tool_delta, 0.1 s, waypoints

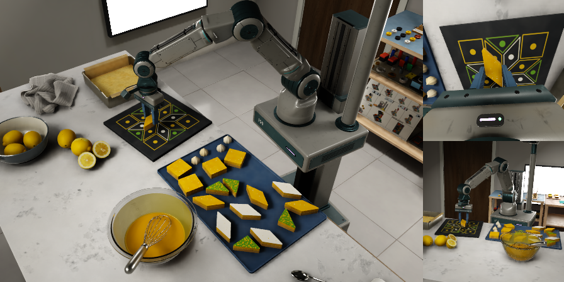R -213 930 1154, 0 100 0, -72 -1 69, 36. Base. Camera 1004, 0 67 74, 100 -1 0

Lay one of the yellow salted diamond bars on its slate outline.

R504504525501500501497 B500500500
